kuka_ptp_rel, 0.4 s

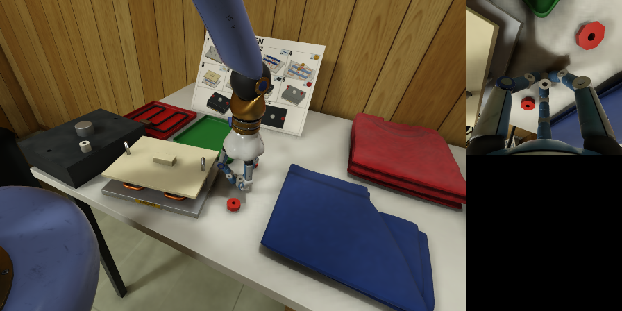R joints 6 49 -13 101 19 31 48, 517 -129 21, 1 -1 -100, 20 -98 1, 16, tips 0 -16 146, 15 8 146, -13 7 147. Torso joints 578. Camera 109 -271 416, 74 30 -60, 42 -90 7

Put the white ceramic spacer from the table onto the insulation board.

PTP_REL {A1 -2.61, A2 -8.58, A3 -2.78, A4 1.93, A5 -2.08, A6 7.34, A7 1.99}
GRIP(0.7)
